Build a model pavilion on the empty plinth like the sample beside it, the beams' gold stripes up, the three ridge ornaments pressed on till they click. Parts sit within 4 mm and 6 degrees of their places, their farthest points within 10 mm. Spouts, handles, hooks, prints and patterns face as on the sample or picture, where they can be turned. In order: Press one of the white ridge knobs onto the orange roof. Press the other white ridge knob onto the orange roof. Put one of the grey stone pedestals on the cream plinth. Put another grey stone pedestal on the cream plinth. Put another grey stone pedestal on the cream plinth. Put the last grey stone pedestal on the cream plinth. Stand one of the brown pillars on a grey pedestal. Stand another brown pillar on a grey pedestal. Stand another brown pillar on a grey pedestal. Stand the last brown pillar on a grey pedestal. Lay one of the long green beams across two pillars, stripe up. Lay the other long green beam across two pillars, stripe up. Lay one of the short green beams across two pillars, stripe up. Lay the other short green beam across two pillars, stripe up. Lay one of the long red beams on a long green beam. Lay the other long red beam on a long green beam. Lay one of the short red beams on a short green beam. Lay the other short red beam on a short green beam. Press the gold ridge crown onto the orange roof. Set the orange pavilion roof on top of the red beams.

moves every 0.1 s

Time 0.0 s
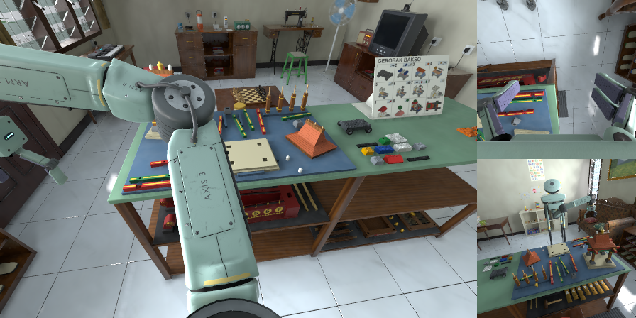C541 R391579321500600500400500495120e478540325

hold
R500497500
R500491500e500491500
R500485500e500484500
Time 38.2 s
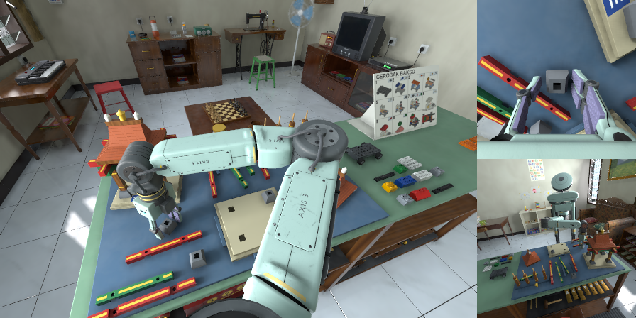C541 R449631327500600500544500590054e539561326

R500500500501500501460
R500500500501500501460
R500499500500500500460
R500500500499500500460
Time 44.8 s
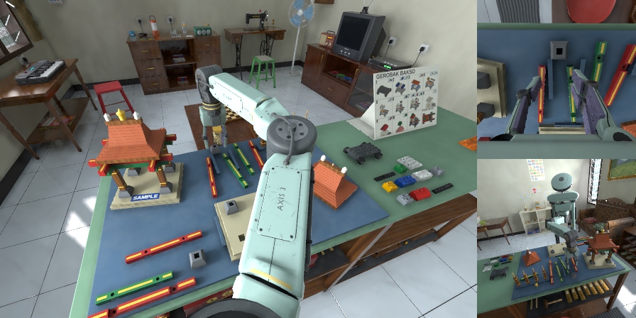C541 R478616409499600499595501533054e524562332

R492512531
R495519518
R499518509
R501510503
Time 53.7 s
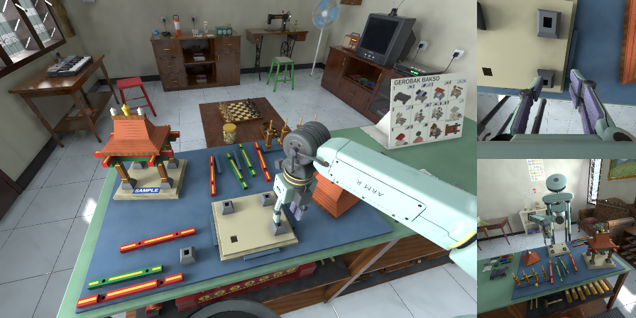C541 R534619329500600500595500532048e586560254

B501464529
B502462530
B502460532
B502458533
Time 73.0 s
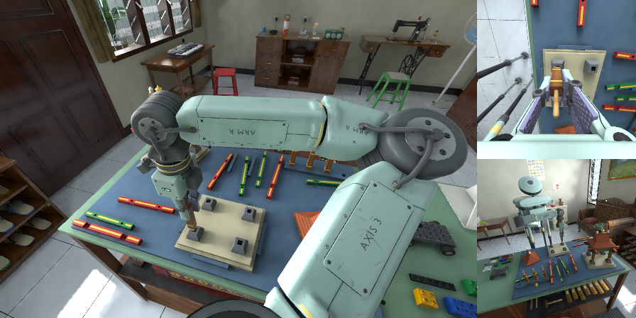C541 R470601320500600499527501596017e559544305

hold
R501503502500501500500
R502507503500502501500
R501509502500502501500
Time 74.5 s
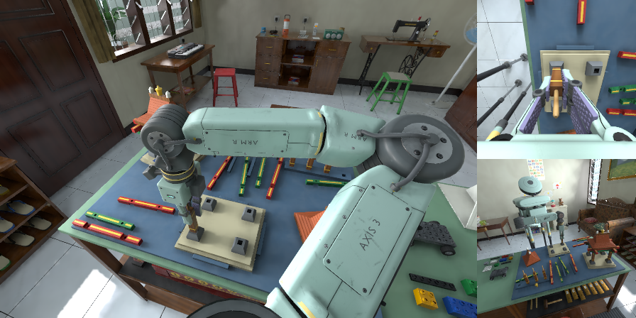C541 R470607321499600500529501596017e560547305

R500502500500500499517
hold
hold
hold
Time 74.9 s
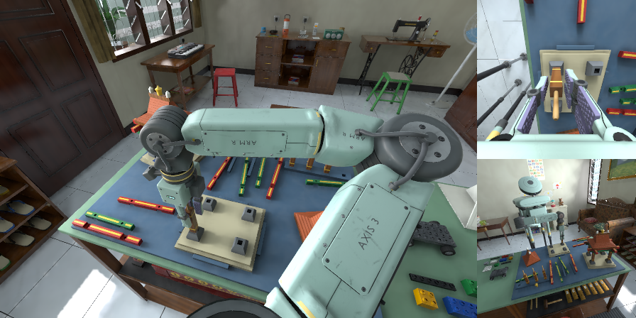C541 R471607321499600500529501596033e560546305

hold
hold
R500493500
R500482500
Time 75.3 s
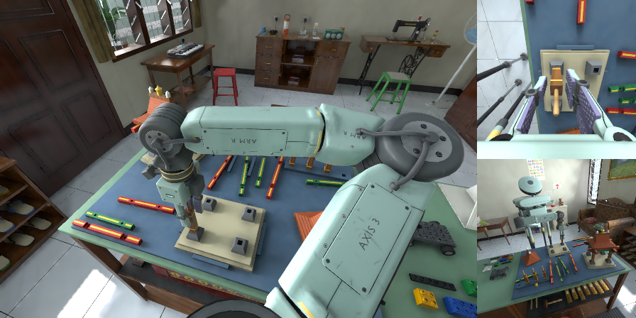C541 R470605320499600500529501596034e560546305

R501468500
R501456499
R503452501
R507457503500500500500
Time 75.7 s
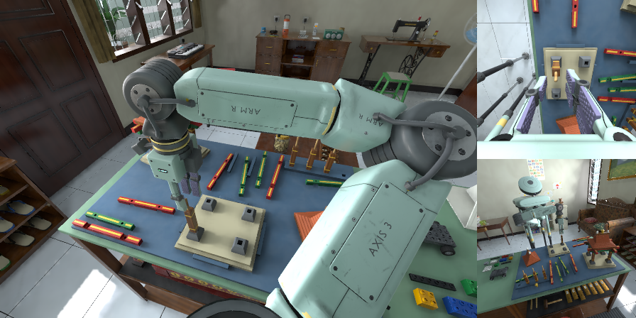C541 R472587321499600500529500596034e559540302

R516471508
R527485516
R538496522
R545501526
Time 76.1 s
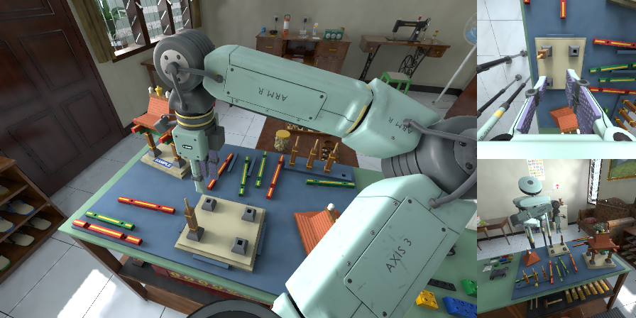C541 R484581328499600500529501596034e565542297

R549503527
R549503527e519510478
R549503528500499499500e515501476
R549502528e513503480
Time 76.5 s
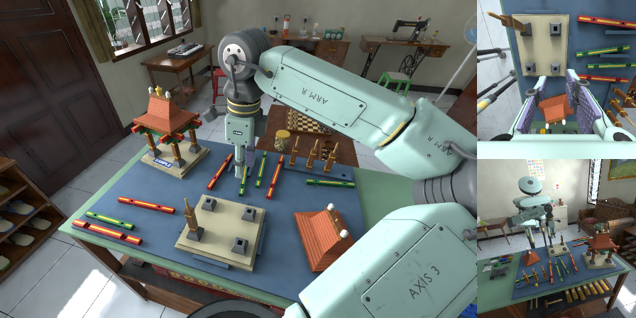C541 R506582340499600499528501596034e573547288

R548503527e510500481
R548503527e507495482
R550502528e506499487
R549502528e504504495
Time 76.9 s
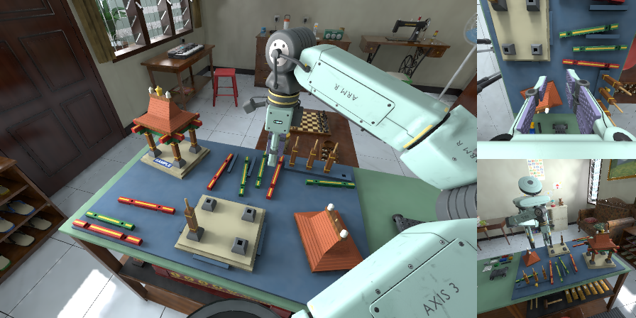C541 R527583351499600499528501596034e577548281

R548503529
R549503529501499499500
R548503528
R548503527e496494503
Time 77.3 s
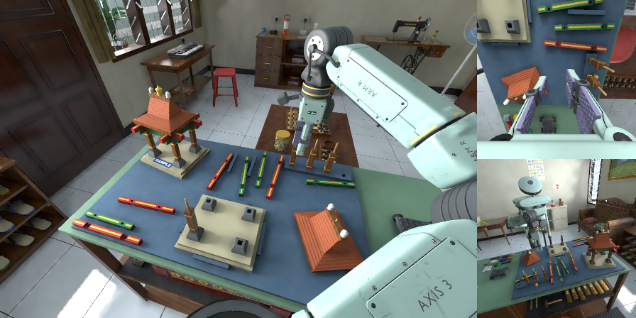C541 R547584363499600499527501596034e577551282

R548503528e494492506
R549502529e493497512
R548503529
R547503529
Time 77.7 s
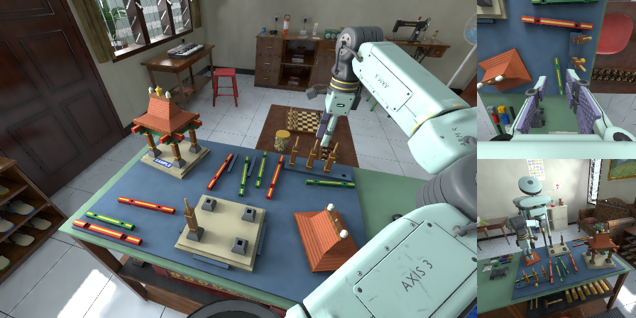C541 R566586373499600499528501596034e574549287

R544504527
R539507524501499499500
R529512519
R516518512
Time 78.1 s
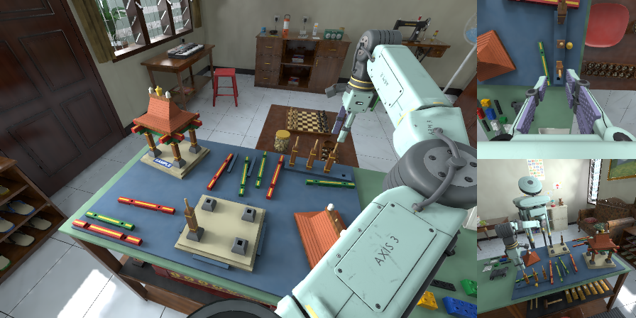C541 R584590383499600499527501596034e569552297

R506517506
R501509503
R500502501
hold
hold
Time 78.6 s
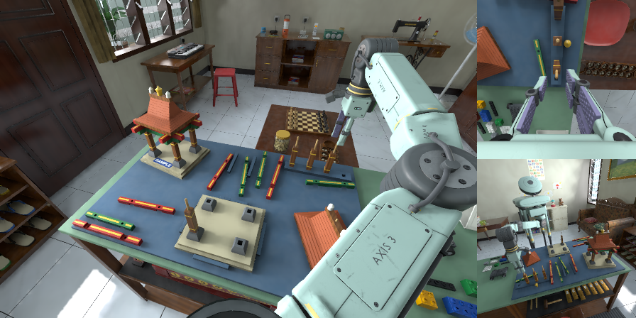C541 R585593384500600500527500596034e569554298

R499508500
R499517500
R500527500
R500533500
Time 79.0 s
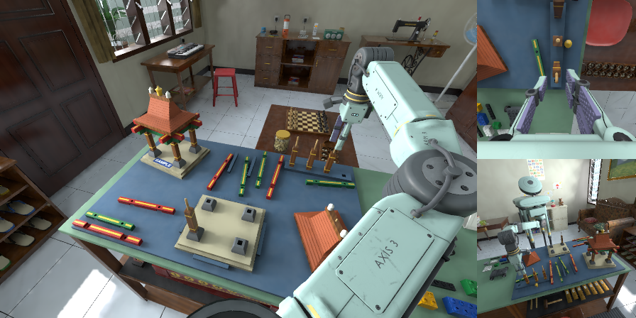C541 R585600384500600500527500596034e571557297

R499535500
R499532500501499500500
R500524500
R500518499
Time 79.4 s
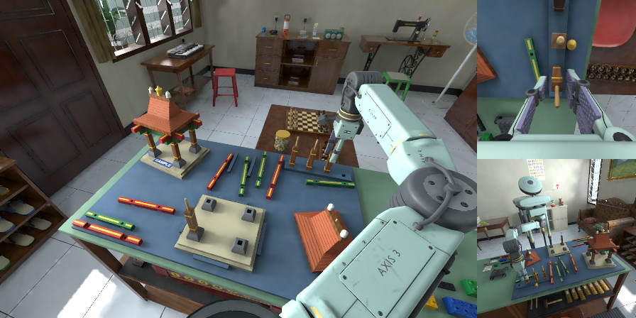C541 R584613384500600501526499597034e574564295

R500509499
hold
hold
R500500501500500500466
hold
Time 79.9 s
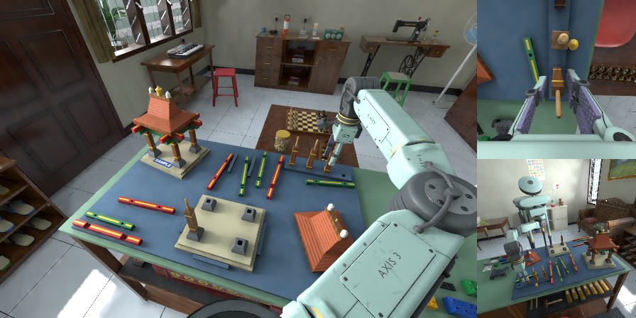C541 R584615384500600501526499597034e575565294

R500500500
hold
hold
hold
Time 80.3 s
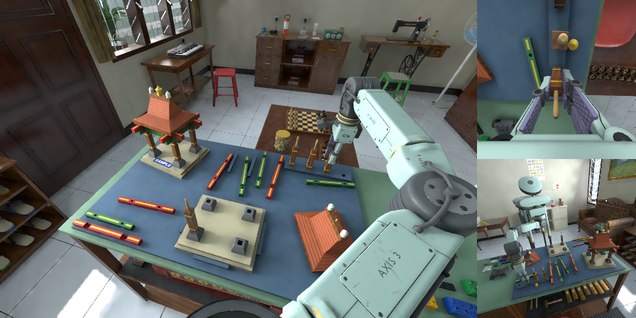C541 R584615384500600501526499597018e575565294

hold
hold
R500498500
R500491500
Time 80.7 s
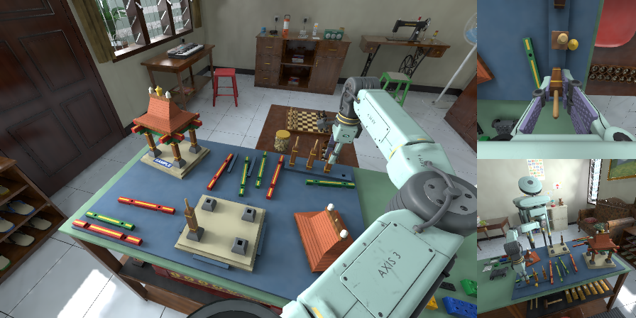C541 R585615384500600501526499597017e575565294

R499482500
R496476495
R491476487
R481483478
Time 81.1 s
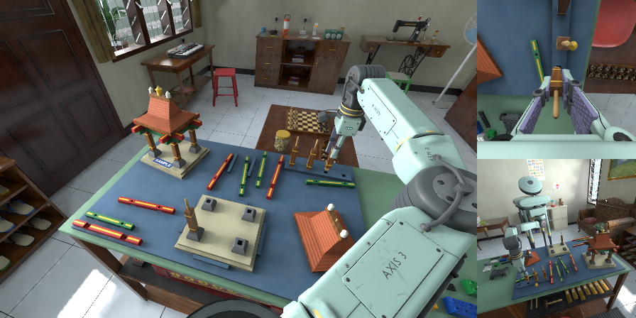C541 R583606382500600501526499597017e575560292

R470489472
R461494470
R456495472
R451495474
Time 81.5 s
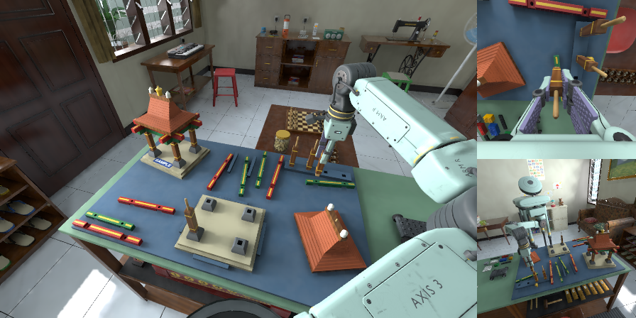C541 R567603370501600502526498597017e580557281

R451494477
R449495480499501501500
R448495482
R448495483499500501500
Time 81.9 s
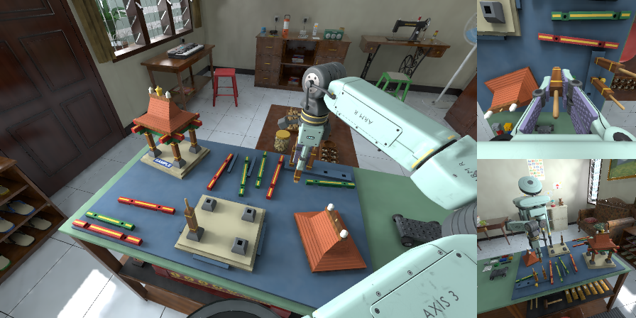C541 R546600361501600501527499596017e580554278

R447494484
R446494485
R446495486
R446495487
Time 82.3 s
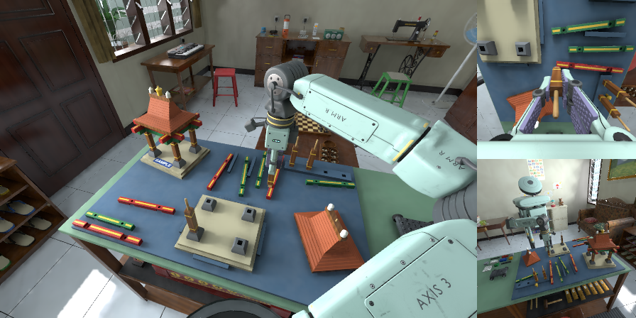C541 R523598354500600501526499596017e577550283

R447494487
R446494487
R447494488
R446495489
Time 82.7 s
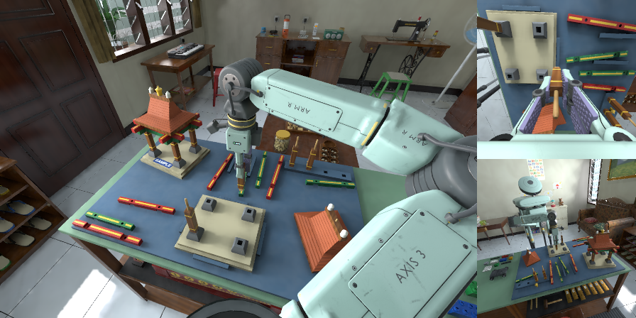C541 R500595349500600501526499596017e570545292

R449496490e477504533
R455500491e479510532
R464506493499501501500
R478514496
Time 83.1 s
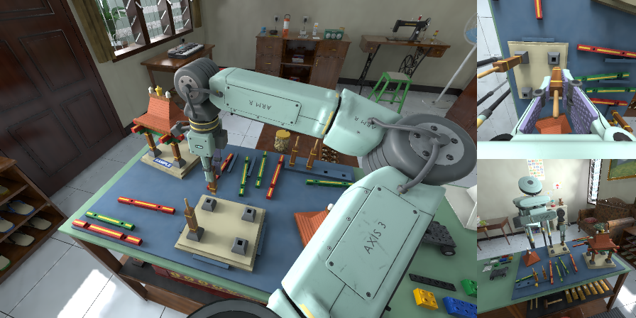C541 R481595345500600500527500596017e561545304

R488519497
R496514499
hold
hold
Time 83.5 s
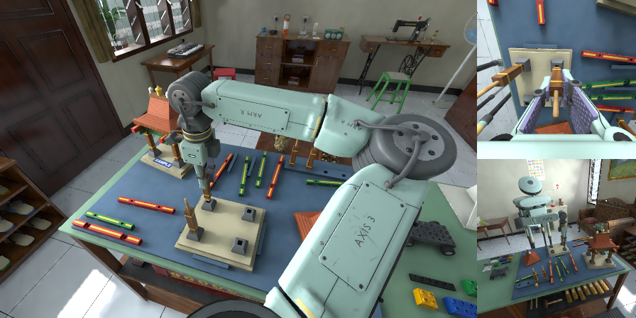C541 R478601344500600500527501596017e559547306

hold
R500504501
R499507502
R499508501500501500500
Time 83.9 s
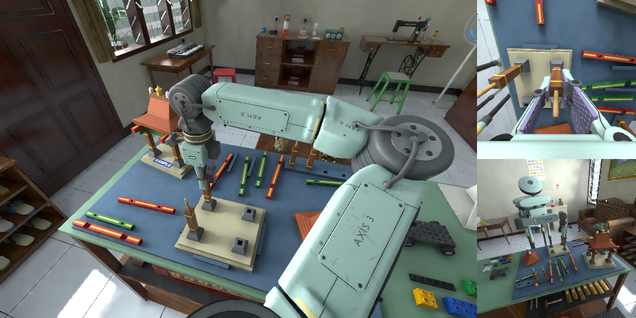C541 R477603345500600499527501596017e559548307

R500508501
R501509500
R500510500
R500512500
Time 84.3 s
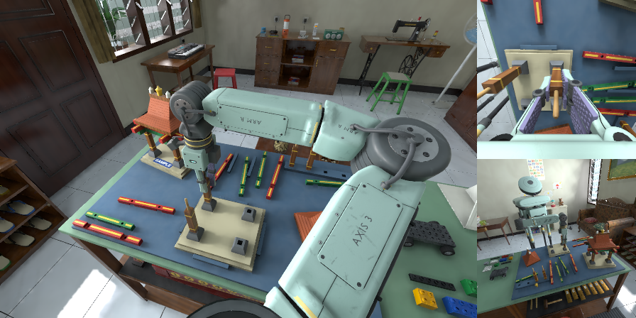C541 R477606345500600499528501596017e560549307

R500513500
hold
hold
R500505501
R500503501
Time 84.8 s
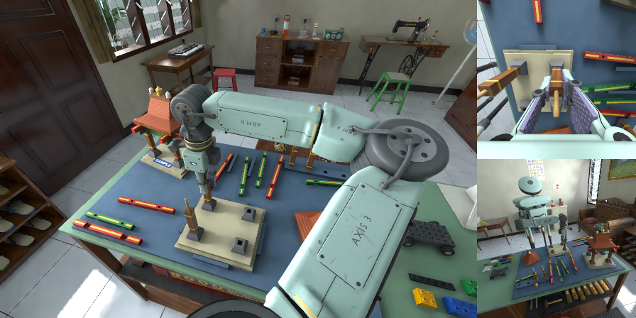C541 R477607345500600500528501596017e560550307

hold
hold
R500503500500500500517
hold
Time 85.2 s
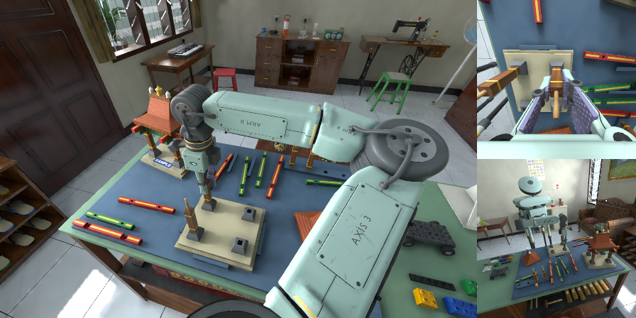C541 R477608345500600499528501596020e560550307

hold
hold
hold
hold
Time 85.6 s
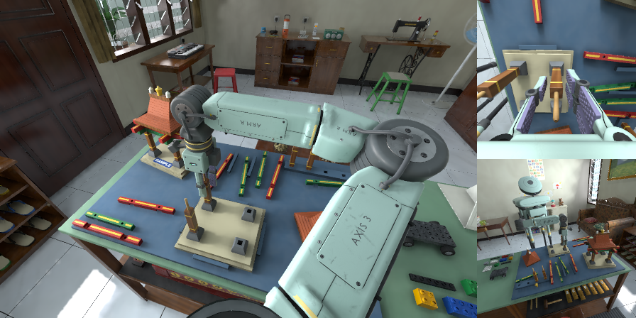C541 R477608345500600499528501596034e560550307

R500493500
R501482500
R501468500
R500456499
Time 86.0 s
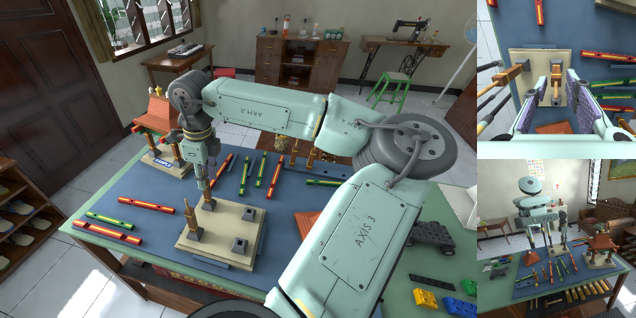C541 R478598344499600500528501596034e559547306

R501453500
R505458502
R513469508
R522482515
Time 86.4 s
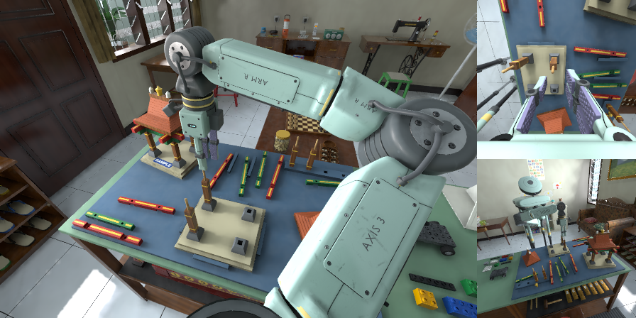C541 R481582347499600500528501596034e558540303

R532494521500499500500
R541501527
R544504529
R546504530
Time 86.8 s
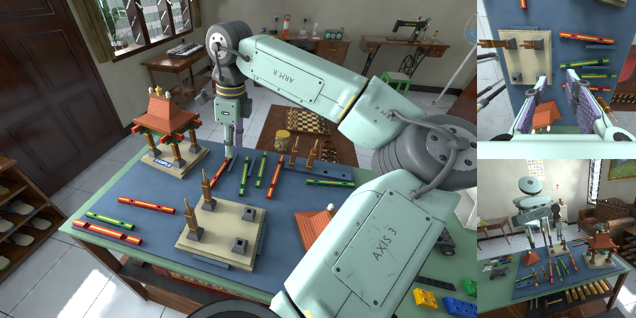C541 R499582358499600499527501596034e563544300

R546505530
R546505530
R545504530501500499500
R546504530
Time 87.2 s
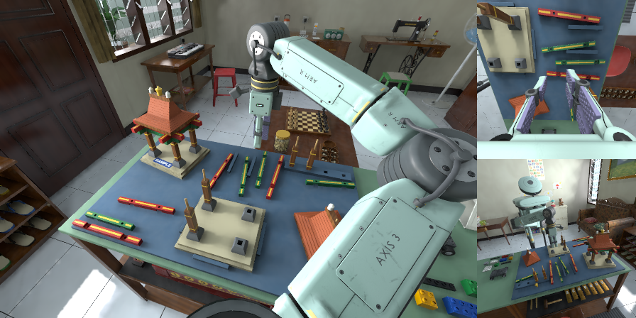C541 R516583369499600499527501596034e566548299

R546504530
R546504530
R545504530
R545504531501499499500
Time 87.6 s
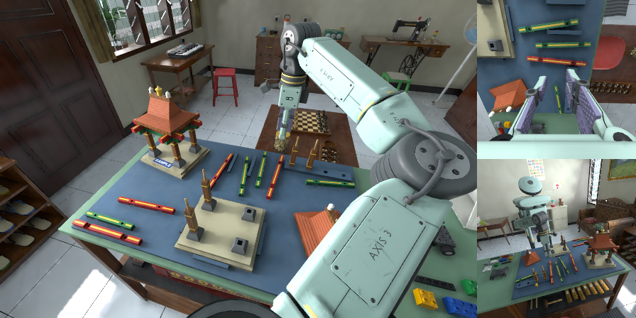C541 R536585382499600499527501596034e566551301

R541505528
R537508525
R526513519
R515519512
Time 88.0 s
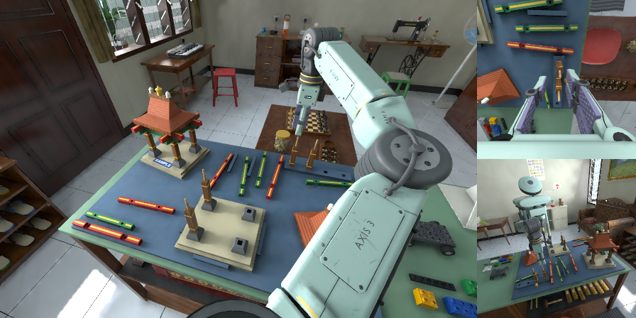C541 R552590393499600500527501596034e562553306

R506517506
R502508502
hold
hold
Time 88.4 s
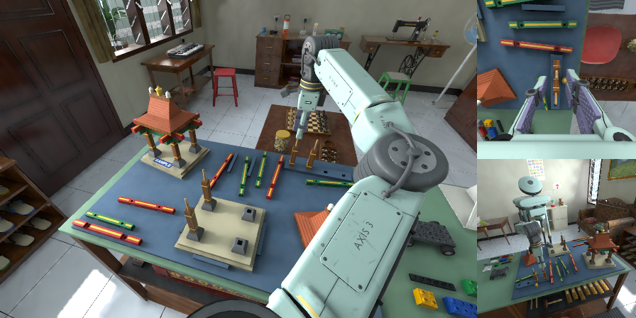C541 R554593393500600500527500596034e563555306

hold
R500508500
R500517500
R500527500500499500500
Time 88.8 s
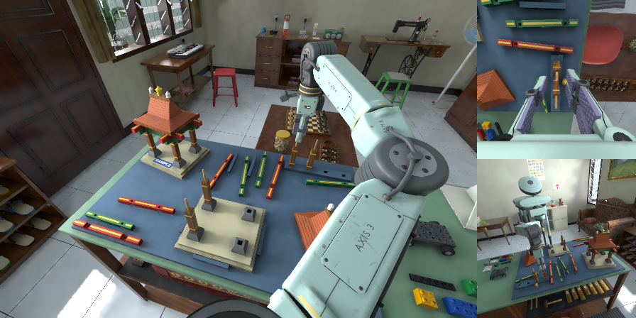C541 R554598393500600500526500596034e564557306

R499532500
R500534499500499500500
R500533499
R500526500
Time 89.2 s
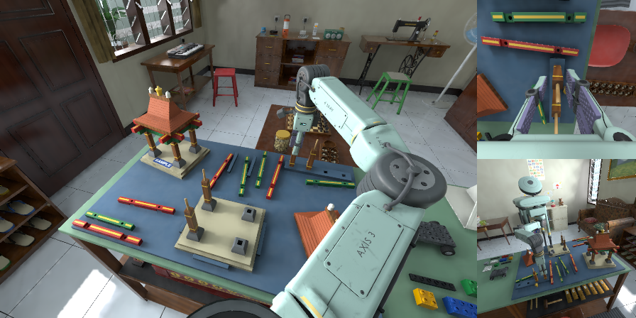C541 R553612393500600500525500597034e567564305

R500517500
R500509500
R500503500
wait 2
R500500500500499500466
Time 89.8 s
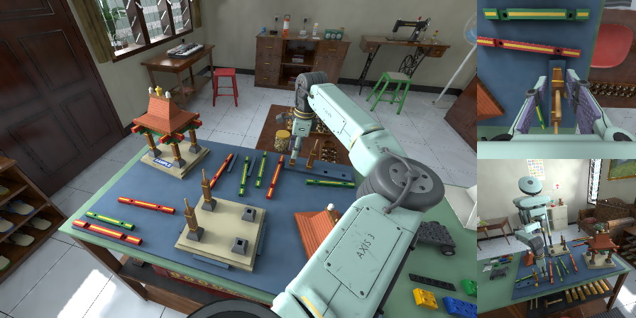C541 R553615393500600500525500597034e568566304

hold
hold
hold
hold
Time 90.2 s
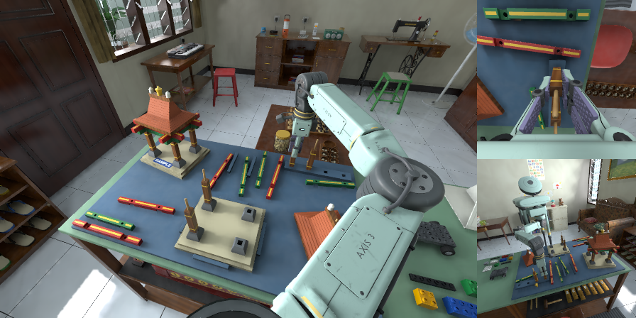C541 R553615393500600500524500597018e568566304

hold
hold
hold
hold
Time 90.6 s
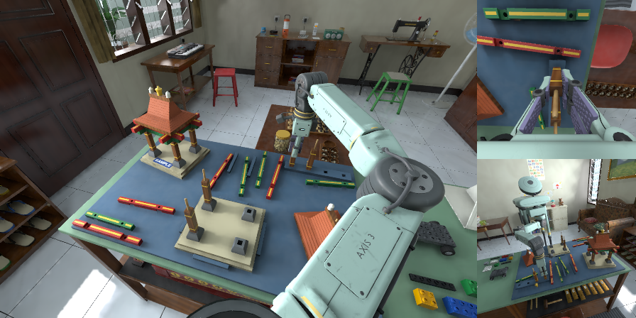C541 R553615393500600500524500597017e568566304

hold
R500495500
R499486500
R497478497
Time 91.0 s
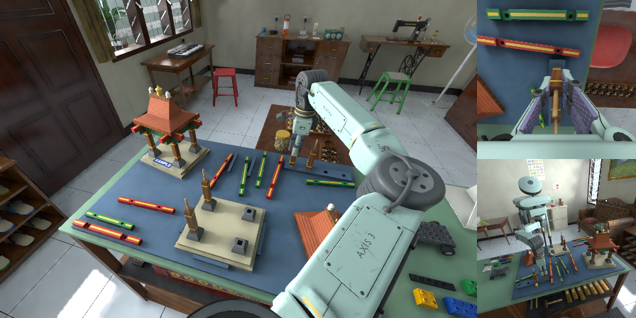C541 R553613393500600500524500597017e567565305

R493474490
R486478479
R479486467
R474492458499501501500
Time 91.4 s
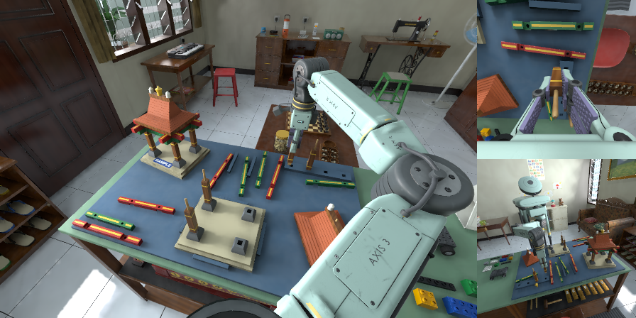C541 R547604385501600501524499597017e571560299

R472493454499501501500
R470493452e514483469
R470493452e510480471
R470493451e509486473
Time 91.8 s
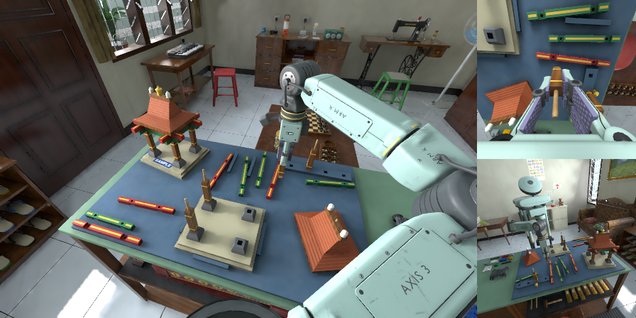C541 R535601365501600501525499597017e577554286

R470494452
R470493452
R470493451499501501500
R470493452
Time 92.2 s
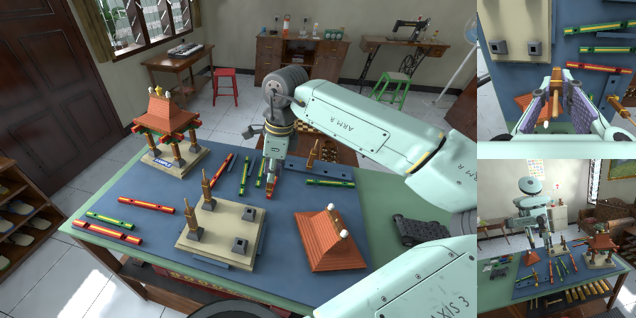C541 R522598344500600501526499597017e580550276

R470493452
R469493452e502497490
R469493451e502499493
R473496457
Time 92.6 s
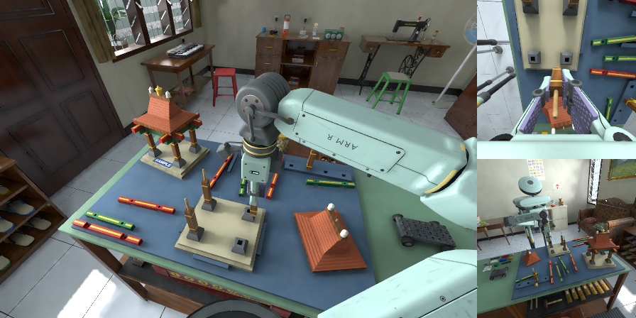C541 R509595324500600501526499597017e581548270

R477501463
R483509473
R490518484
R495518492499501501500
